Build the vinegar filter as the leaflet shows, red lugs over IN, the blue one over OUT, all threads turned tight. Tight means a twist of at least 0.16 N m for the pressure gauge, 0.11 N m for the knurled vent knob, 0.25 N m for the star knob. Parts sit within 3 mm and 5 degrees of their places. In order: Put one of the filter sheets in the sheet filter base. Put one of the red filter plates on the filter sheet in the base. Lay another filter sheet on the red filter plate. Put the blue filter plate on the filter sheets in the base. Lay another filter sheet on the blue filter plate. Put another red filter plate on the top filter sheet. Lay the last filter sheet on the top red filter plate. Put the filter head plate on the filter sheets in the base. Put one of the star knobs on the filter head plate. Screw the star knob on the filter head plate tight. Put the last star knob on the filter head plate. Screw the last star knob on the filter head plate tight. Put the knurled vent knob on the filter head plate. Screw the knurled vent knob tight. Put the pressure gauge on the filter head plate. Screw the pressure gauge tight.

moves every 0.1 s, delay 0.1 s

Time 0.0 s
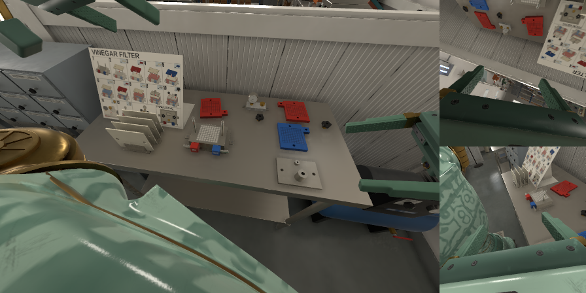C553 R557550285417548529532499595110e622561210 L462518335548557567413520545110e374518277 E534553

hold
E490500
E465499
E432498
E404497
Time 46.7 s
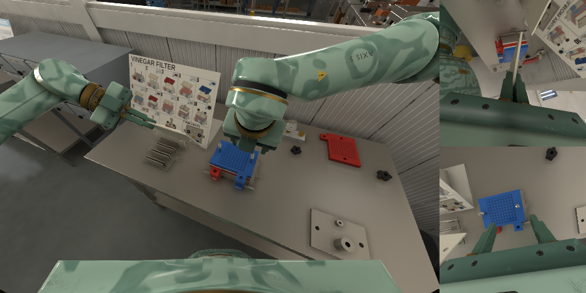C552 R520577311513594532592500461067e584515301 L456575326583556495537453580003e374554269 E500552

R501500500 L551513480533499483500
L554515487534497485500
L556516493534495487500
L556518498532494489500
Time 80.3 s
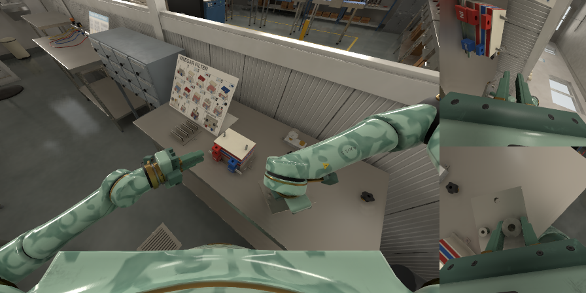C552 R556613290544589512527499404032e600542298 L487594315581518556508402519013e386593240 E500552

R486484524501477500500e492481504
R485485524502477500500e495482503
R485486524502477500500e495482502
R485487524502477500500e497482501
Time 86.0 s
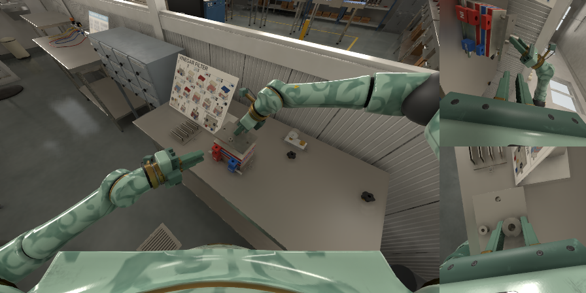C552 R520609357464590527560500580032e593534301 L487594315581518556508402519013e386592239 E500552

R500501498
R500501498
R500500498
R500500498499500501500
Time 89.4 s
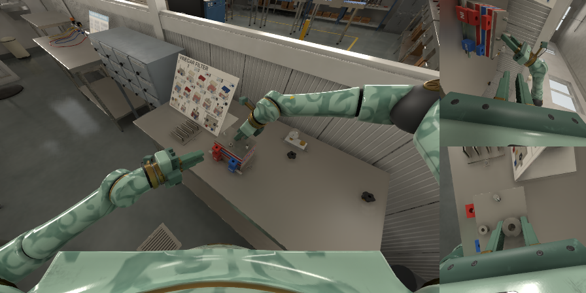C552 R521617357465590527560500580032e593539301 L487594315581518556508402519013e386592239 E500552

R498500498
R498506499500500500523
hold
hold
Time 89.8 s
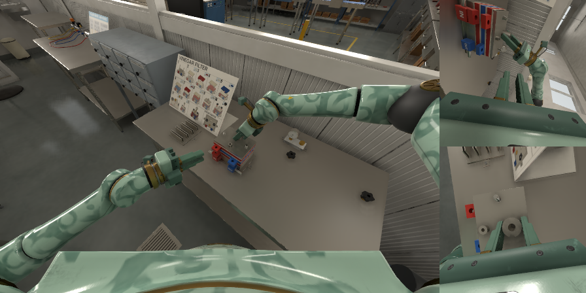C552 R520618358465590527560499580049e592540302 L487594315581518556508402519013e386593240 E500552

R499504498
R500503498
R500496498
R500489499
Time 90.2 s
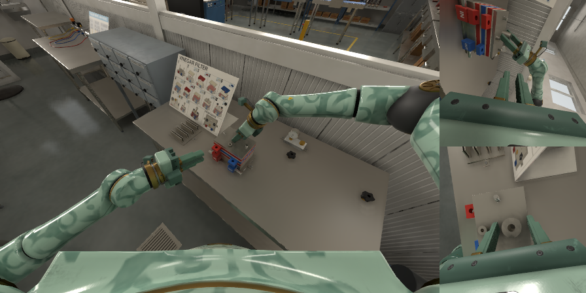C552 R520618357465590527560500580055e592540302 L487594315581518556508402519013e386593240 E500552

R500483500
R500483499
R500489499
hold
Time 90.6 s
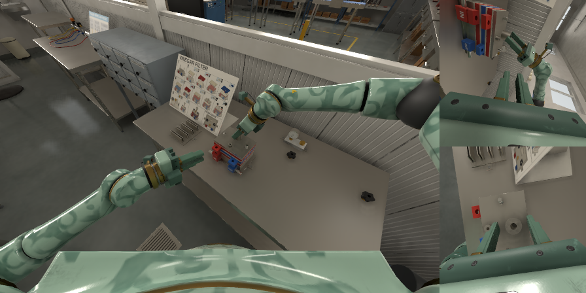C552 R520611357465590527560500580055e593536302 L487594315581518556508402519013e386593240 E500552

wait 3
R501500500
R501500501
hold
hold
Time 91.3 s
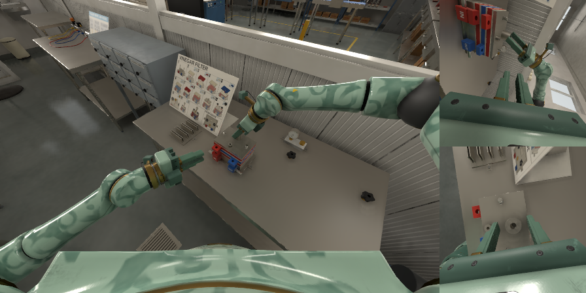C552 R520611357465590527560500580055e593536302 L487594315581518556508402519013e386593240 E500552

hold
R501495499500500500505
R504489500500498499500
R514483502501494496500
R525480503502489492500
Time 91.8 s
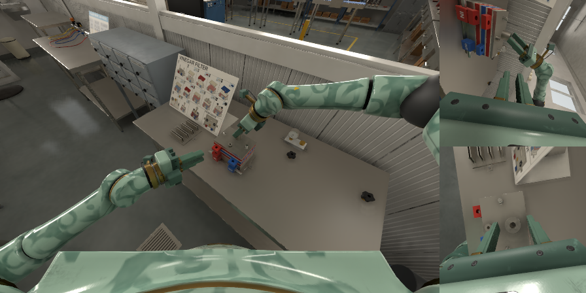C552 R521609357465590526559499581055e594535301 L487594315581518556508402519013e386593240 E500552

R540483503503481487500
R553489502503475484500
R562499500502471483500
R564510497500469483500
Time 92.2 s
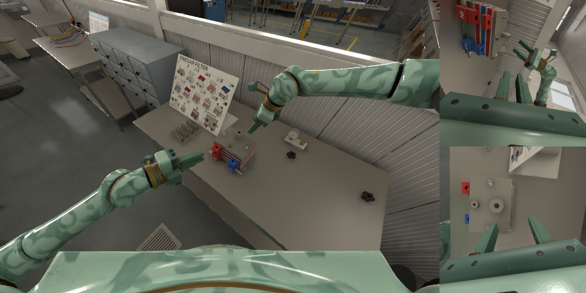C552 R537602358475594522535487593060e600528298 L487594315581518556508402519013e386593240 E500552

R564519493498468484500
R560526490496469485500
R556533487495471488500
R553537486494473490500
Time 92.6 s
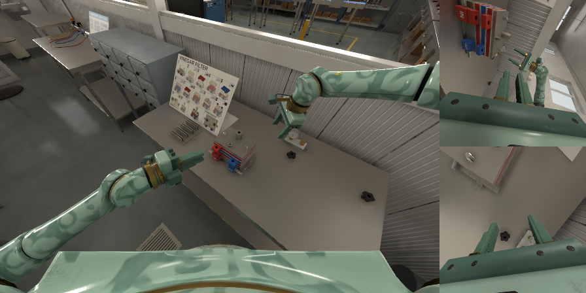C552 R563609356489599512487487598060e606528293 L487594315581518556508402519013e386592240 E500552

R545537486495477492500
R535534488496481494500
R523525491497487496500
R513515494498493498500
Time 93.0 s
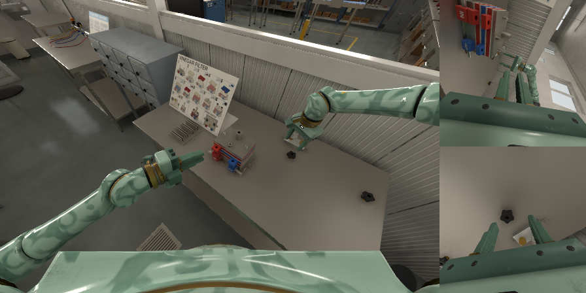C552 R583625350498600502453497588060e609534291 L487594315581518556508402519013e386593240 E500552

R506507497499497499500
hold
hold
hold
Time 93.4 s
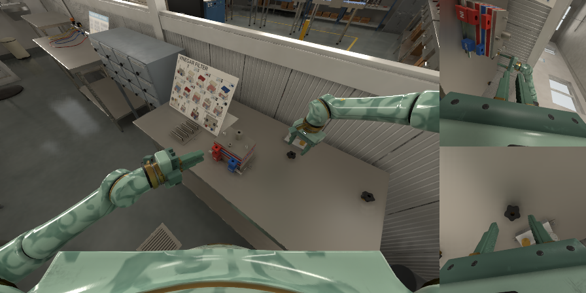C552 R587630348500600500447500585060e610537291 L487594315581518556508402519013e386593240 E500552

hold
R499504500500495500500
R499509499500489500500
R499517499500484500500
R499522500500481500500
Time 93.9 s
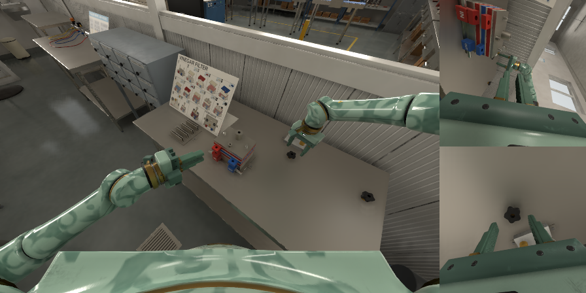C552 R586632348500600500438500579060e609538292 L487594315581518556508402519013e386593240 E500552

R499524499500486500500
R499522499500493500500
R500517499
R500510500501500500460
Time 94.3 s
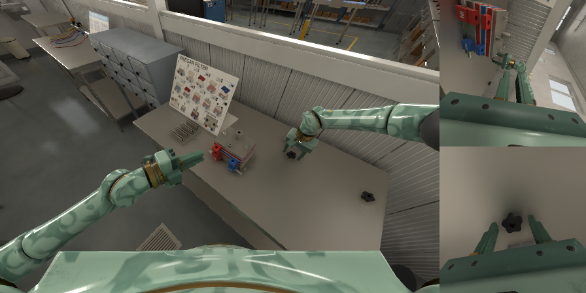C552 R586642348500600499426501567060e606544293 L487594315581518556508402519013e386593240 E500552

R500504500501500500460
R500500499500500500460
R500500499500500500490
R500500500500500500490
R500500500500500500490
hold
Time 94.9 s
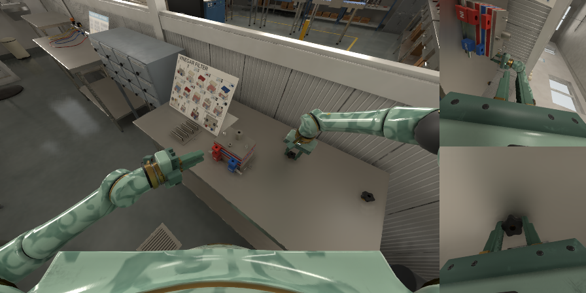C552 R586644348500600500426500567037e606546294 L487594315581518556508402519013e386593240 E500552

hold
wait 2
R500496500
R499491500
R496482500500499500500
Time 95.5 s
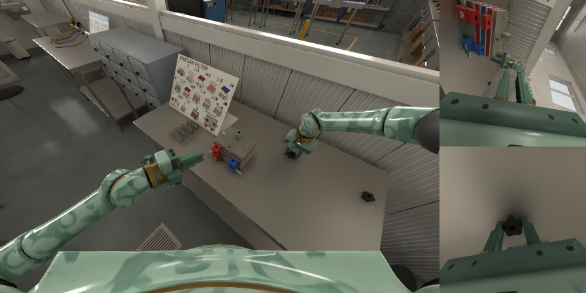C552 R586643348500600500426500567037e606546294 L487594315581518556508402519013e386593240 E500552

R492474499500498500500
R482465499500496500500
R472458498500495500500
R461455498499493500500
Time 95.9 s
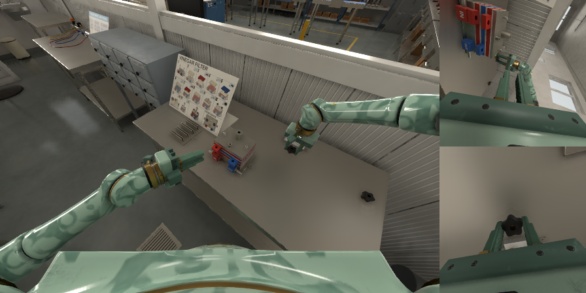C552 R580631348500600500423500564037e607539293 L487594315581518556508402519013e386593240 E500552

R454455498499492500500
R450459498499492500500
R446461498500492500500
R445466498500491500500
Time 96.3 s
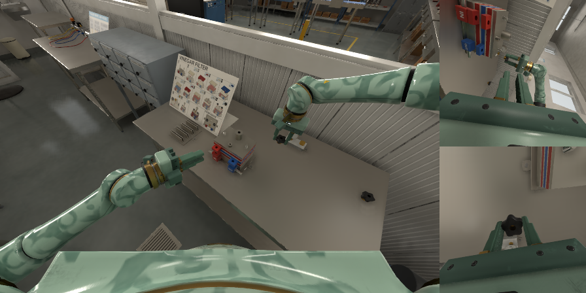C552 R561613347500600500416500555037e602527296 L487594315581518556508402519013e386593240 E500552

R443470498500490500500
R448480498500491500500
R455491498499492501500
R468502498500494501500
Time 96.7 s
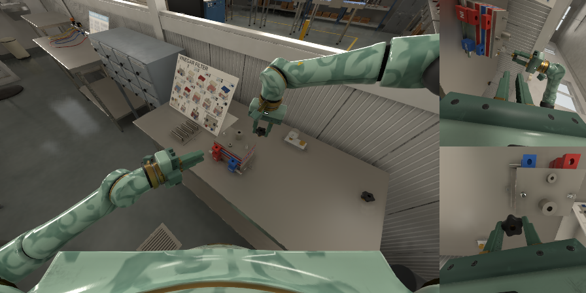C552 R537602347501600500410501543037e589521302 L487594315581518556508402519013e386593240 E500552

R481510499500496500500
R492512499
R498509499
R500505499
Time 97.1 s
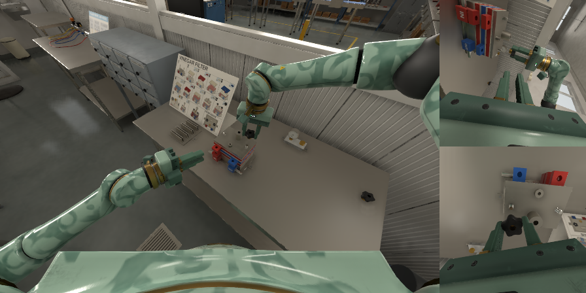C552 R530606347501600499408501538037e582523305 L487594315581518556508402519013e386593240 E500552

hold
R500499500
hold
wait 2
R499502497
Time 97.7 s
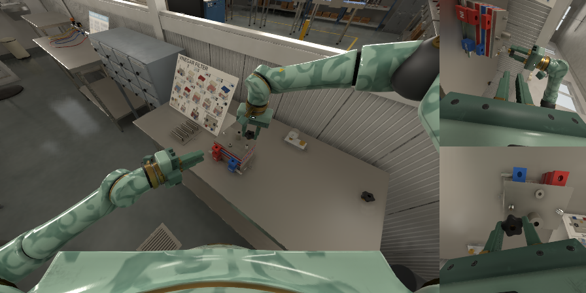C552 R530607347500600499408501538037e582524305 L487594315581518556508402519013e386593240 E500552

R498505494
R497508491
R497510490500500501500
R497509493
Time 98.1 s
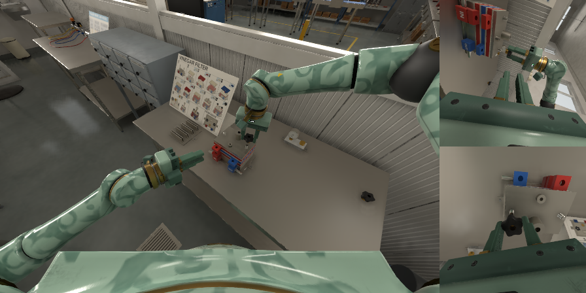C552 R529609344500600499408501538037e582525305 L487594315581518556508402519013e386593240 E500552

R499506496
hold
R500500499
hold
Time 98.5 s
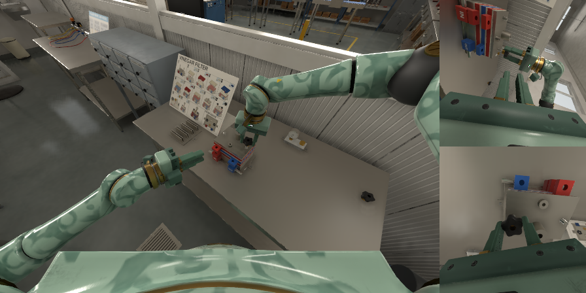C552 R528612342500600499408500538037e582526305 L487594315581518556508402519013e386593240 E500552

hold
R500501500
R500502500
R500503499
R500504499
R500505500
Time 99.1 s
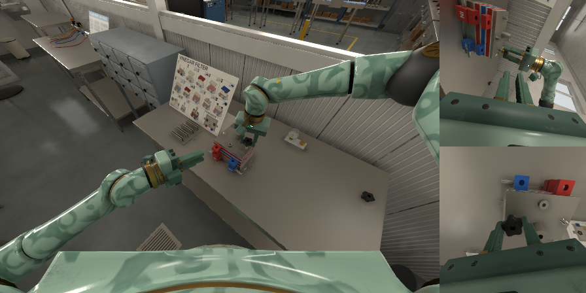C552 R528613342500600499408500538037e582527305 L487594315581518556508402519013e386593240 E500552

R500505500
R500505500
R500505500
R500505499
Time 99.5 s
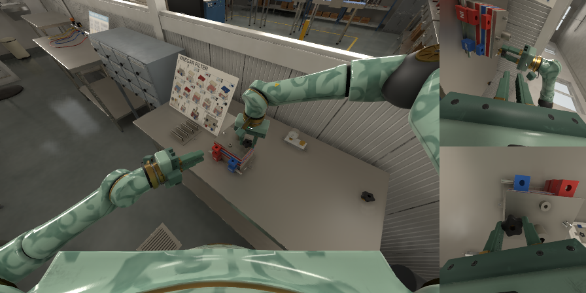C552 R528615343500600499408500538037e582528306 L487594315581518556508402519013e386593240 E500552

R500499500
hold
hold
hold
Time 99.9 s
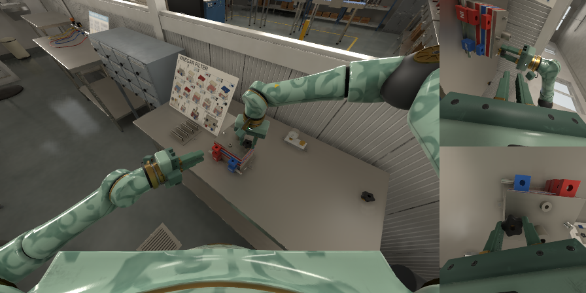C552 R528615342500600499408500538037e582529306 L487594315581518556508402519013e386593240 E500552

hold
hold
R500499500501525500500
R500499500501550500500
R500499500500560500500
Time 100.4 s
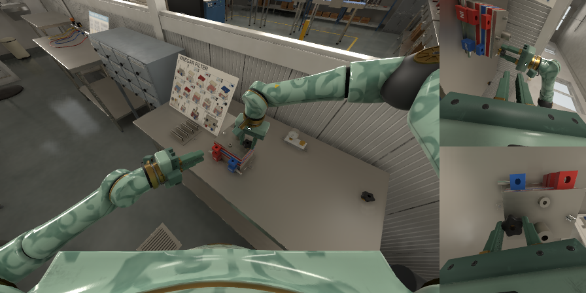C552 R528615342500600500420500559037e582529306 L487594315581518556508402519013e386593240 E500552

R499499500501560499500
R499499500501560499500
R499499500500560500500
R499499500500559500500
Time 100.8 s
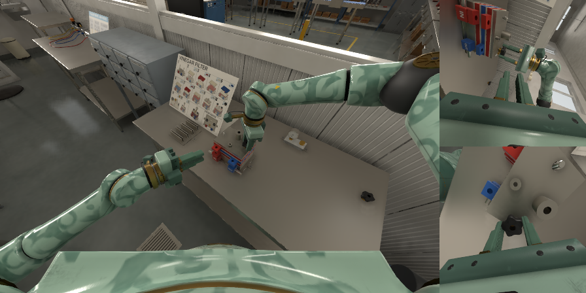C552 R528616342500600500496500600037e583531305 L487594315581518556508402519013e386593240 E500552

R499499500500560500500
R499499500500560500500
R499499500500560500500
R499499500500560500500
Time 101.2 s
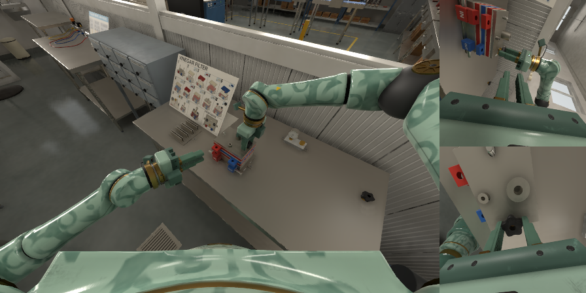C552 R528616342500600500575500566037e584533305 L487594315581518556508402519013e386593240 E500552

R499499500500561500500
R499499500500560500500
R499499500500560500500
R499499501500560500500
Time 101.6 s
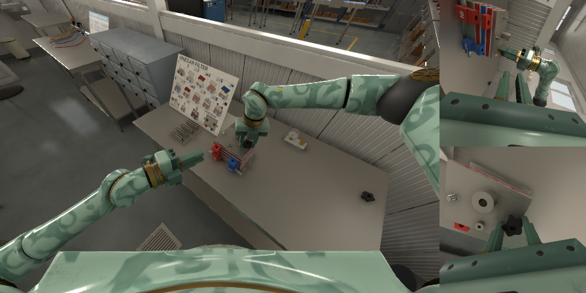C552 R528616342500600500598500483037e585537305 L487594315581518556508402519013e386593240 E500552

R499499501499560500500
R500499501499560500500e500506500
R500499500500559500500
R500499500500561500500
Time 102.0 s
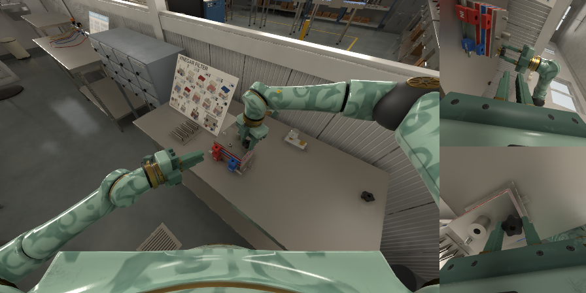C552 R528616342500600500549500413037e586540305 L487594315581518556508402519013e386592240 E500552

R500499500500560500500
R499499500500559500500
R499499500500555500500
R499499500500535500500
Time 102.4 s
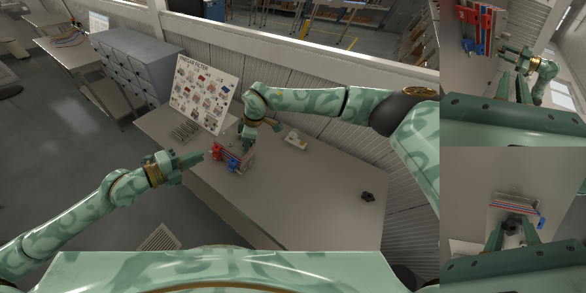C552 R528616342500600500463500407037e587544304 L487594315581518556508402519013e386593240 E500552

R500499500500509500516
R500499500500478500500
R500499499499454500500
R500500499499444500500
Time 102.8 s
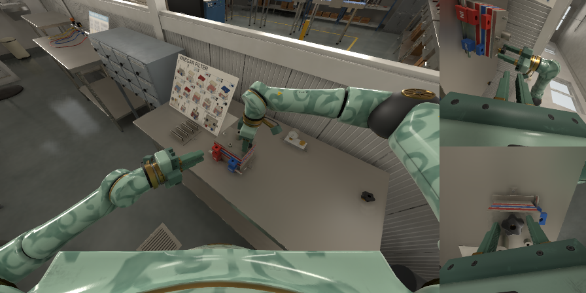C552 R528616342500600500465500406053e587545304 L487594315581518556508402519013e386593240 E500552

R500500499500442500500
R500500500500442501500
R500500499500441500500
R500499500500442500500
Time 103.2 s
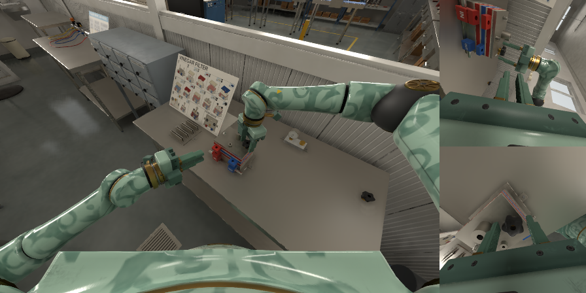C552 R528616342500600500549500413053e586541304 L487594315581518556508402519013e386593240 E500552

R500499500500441500500
R500499500500443501500
R500500499500442501500
R500500499500442500500
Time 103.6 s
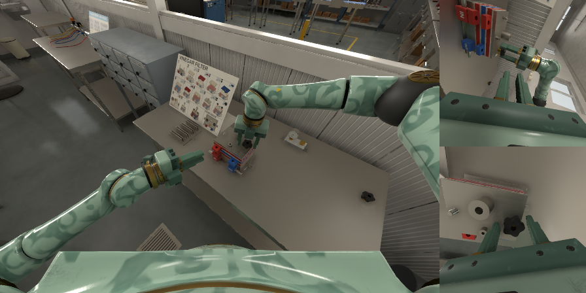C552 R528616342500600500598500481053e585537305 L487594315581518556508402519013e386593240 E500552

R500500499500442500500
R500499500500442500500
R501499500500441501500
R501499500500442501500
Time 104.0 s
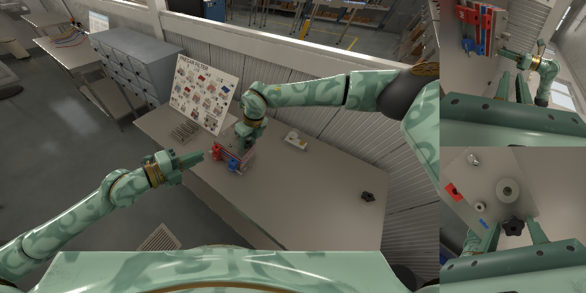C552 R528616342500600500577500563053e584534305 L487594315581518556508402519013e386593240 E500552

R500500500500442500500
R500499500500441500500
R500499499500441500500
R500500499500442500500
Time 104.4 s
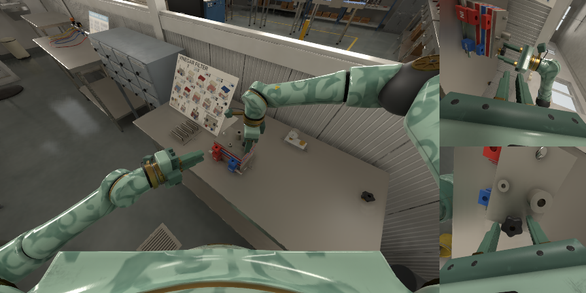C552 R528615343500600500501500600053e583532305 L487594315581518556508402519013e386593240 E500552

R500500499500442500500
R500499500500442501500
R500499500499443500500
R500500500500442500500
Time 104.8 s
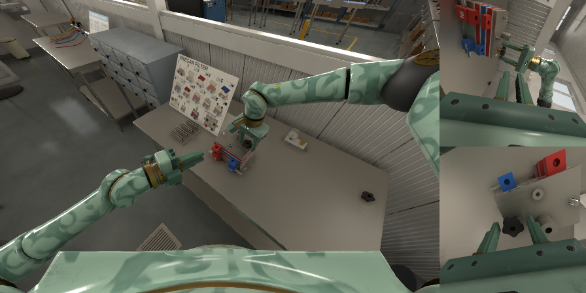C552 R528616342500600500425500566053e582530306 L487594315581518556508402519013e386593240 E500552

R500500500500442500500
R501500499500441500500
R500499500500445500500
R500499500500465500500
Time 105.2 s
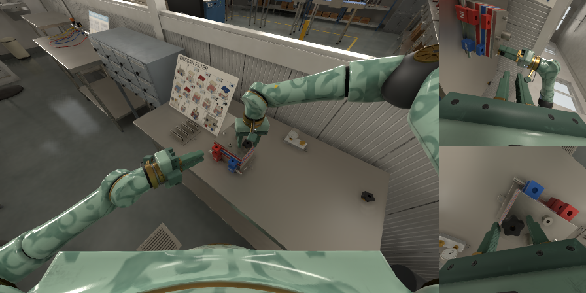C552 R528616342500600500401500486053e581528306 L487594315581518556508402519013e386593240 E500552

R500500499500491500460
R500500499500523500460
R500500500500547500460
R500499500500557500490
